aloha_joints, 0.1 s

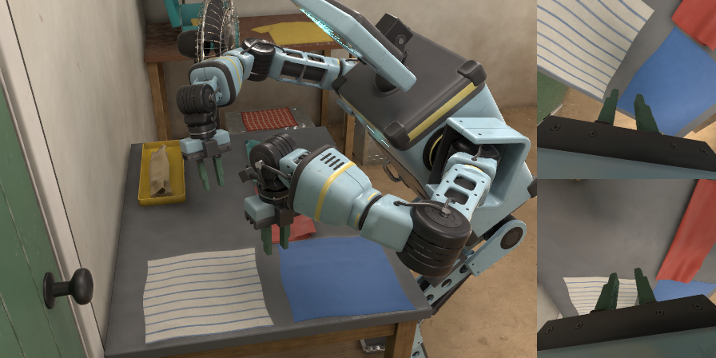R joints 143 15 -102 70 -60 80 -50, 597 -25 881, -7 25 -97, -98 -21 2, 27. L joints 135 49 -84 103 98 -101 -22, 523 252 883, 0 1 -100, -98 -21 0, 27. Torso joints 253. Base. Camera 759 1038 1554, -23 -82 -53, -96 28 -2
[2.353, 0.849, -1.461, 1.804, 1.715, -1.767, -0.385, 0.25, 2.499, 0.257, -1.776, 1.228, -1.053, 1.390, -0.868, 0.25, 0.253, 0.000, 0.000, 0.000]

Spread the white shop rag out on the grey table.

[2.353, 0.846, -1.462, 1.802, 1.715, -1.769, -0.384, 0.25, 2.499, 0.260, -1.776, 1.230, -1.053, 1.388, -0.868, 0.25, 0.253, 0.000, 0.000, 0.050]
